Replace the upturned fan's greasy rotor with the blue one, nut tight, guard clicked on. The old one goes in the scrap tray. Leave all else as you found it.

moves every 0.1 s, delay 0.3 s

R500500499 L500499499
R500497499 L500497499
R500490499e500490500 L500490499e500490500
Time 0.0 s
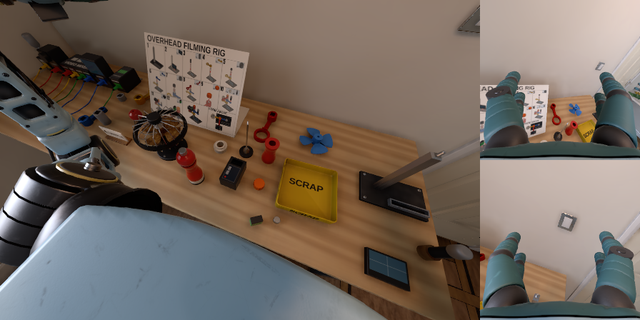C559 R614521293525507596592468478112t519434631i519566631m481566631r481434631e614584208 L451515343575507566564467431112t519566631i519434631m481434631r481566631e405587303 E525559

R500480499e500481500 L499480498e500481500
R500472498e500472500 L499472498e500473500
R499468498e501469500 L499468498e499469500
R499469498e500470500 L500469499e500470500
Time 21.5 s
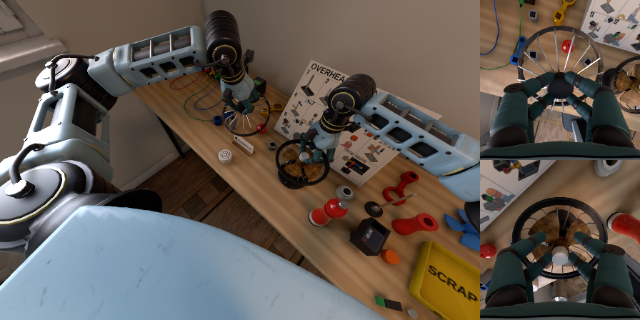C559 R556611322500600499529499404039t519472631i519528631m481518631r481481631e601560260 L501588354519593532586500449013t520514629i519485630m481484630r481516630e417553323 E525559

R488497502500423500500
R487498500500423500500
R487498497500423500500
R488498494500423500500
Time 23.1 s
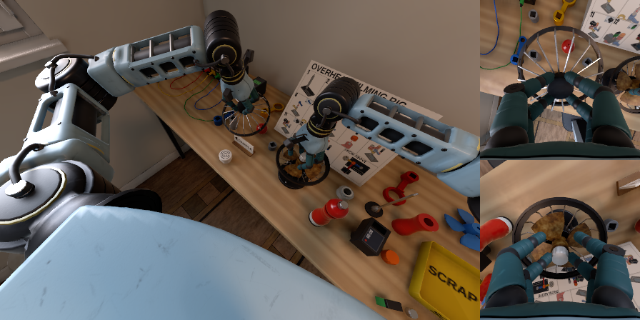C559 R547610318500600501462499592039t519472631i519528631m481519631r481481631e600556262 L501588354519593532586500449013t520514629i519485630m481484630r481516630e417553323 E525559

hold
R500498499m500480492r500519492
Rm500493498r500507498
Rm500501500r500499500
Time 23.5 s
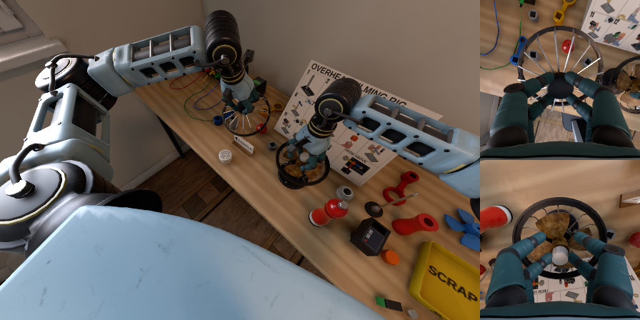C559 R547610318499600500446499584039t519472631i519528631m481519631r481481631e600556262 L501588354519593532586500449013t520514629i519485630m481484630r481516630e417553323 E525559

R500498499500504499500t500502500i500498500
R502499503500522500500
R504499506500544500500
R506499507500562500500
R509500506500571500500m500498499r500502499
R510500502500574500500
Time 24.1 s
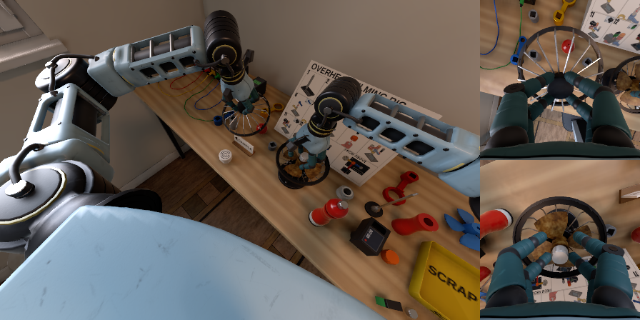C559 R548610318500600500451500587037t519473631i519527631m481521631r481479631e600556262 L501588354519593532586500449013t520514629i519485630m481484630r481516630e417553323 E525559

R510500499500575500500r500501500
R507500498500575500500m500501500r500499500
R504499498501575500500m500506500r500494500
R501499499501575500500
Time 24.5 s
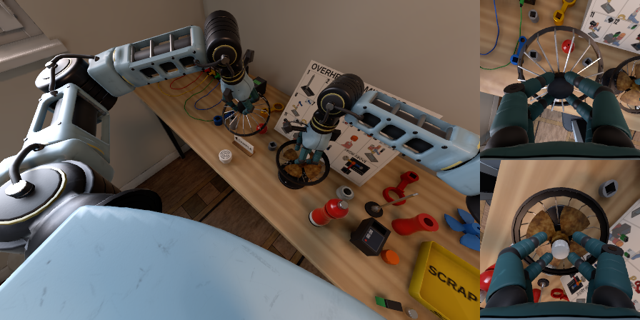C559 R550610320500600500529500596036t519474631i519526631m481520631r481480630e600556262 L501588354519593532586500449013t520514629i519485630m481484630r481516630e417553323 E525559

R500499499501575500500
R500500499500575500500
R500500498500575500500
R501500498500575500500r500499501
